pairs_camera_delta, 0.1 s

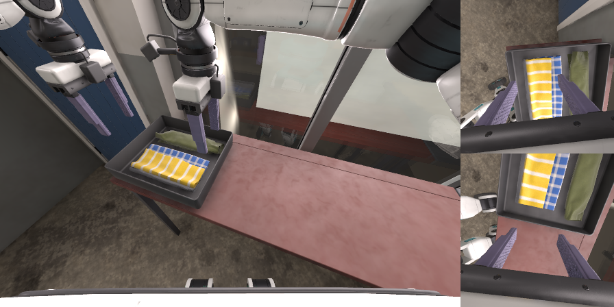R -57 -46 410, 0 65 76, 28 -73 63, 81. L -334 -95 452, 0 66 75, 28 -72 63, 81. Base. Head 0 49. Camera 1281, 0 -66 -75

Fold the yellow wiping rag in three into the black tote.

R: position x=+24 y=+0 z=-18 rotation rx=-0.3 ry=-0.8 rz=-1.3 grip=+12 | L: position x=-2 y=+7 z=-22 rotation rx=+0.0 ry=-1.3 rz=-1.5 grip=+12 | base forward=+0 left=+0 turn_left=+0.0
